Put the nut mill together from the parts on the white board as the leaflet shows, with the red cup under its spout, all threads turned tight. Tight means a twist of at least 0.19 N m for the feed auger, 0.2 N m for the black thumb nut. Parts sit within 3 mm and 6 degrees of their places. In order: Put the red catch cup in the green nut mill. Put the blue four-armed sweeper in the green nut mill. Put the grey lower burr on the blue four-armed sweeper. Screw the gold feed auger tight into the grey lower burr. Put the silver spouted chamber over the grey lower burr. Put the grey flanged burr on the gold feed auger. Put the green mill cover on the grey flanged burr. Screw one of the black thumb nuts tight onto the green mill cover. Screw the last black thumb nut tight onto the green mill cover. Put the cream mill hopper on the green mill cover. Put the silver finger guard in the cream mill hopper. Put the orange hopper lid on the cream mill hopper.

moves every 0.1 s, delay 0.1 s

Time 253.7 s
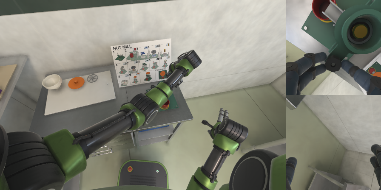C557 R603670316541562566533422553126t500425646i512574647m488574647e543656221 L548664380506600496423507563024t500522645i512480646m488481646e500613307

L497498498500477501500t500494498i500503499m500503499
L498498498t500490496i500507498m500507498
Lt500492497i500506498m500506498
Lt500495498i500504499m500504499
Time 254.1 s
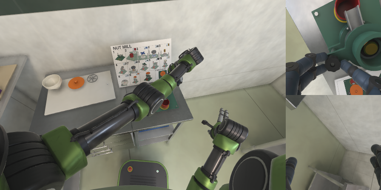C557 R603670316541562566533422553126t500425646i512574647m488574647e543656221 L548664380506600499404506527020t500519645i512482646m488483646e503603311

Lt500495498i500504498
hold
Lt500493498i500507498m500506498
L500497499t500492497
Lt500491497i500508498m500507498
Li500507498
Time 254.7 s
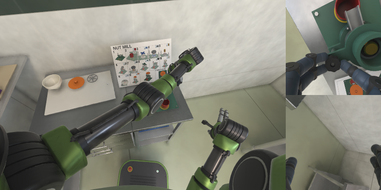C557 R603670316541562566533422553126t500425646i512574647m488574647e543656221 L548664380506600499404506528019t500519644i512483646m488484646e504603311

hold
Lt500490497i500508498
hold
L499497499500512500500t500491497i500507498
L500498499500536499500t500492497m500505498
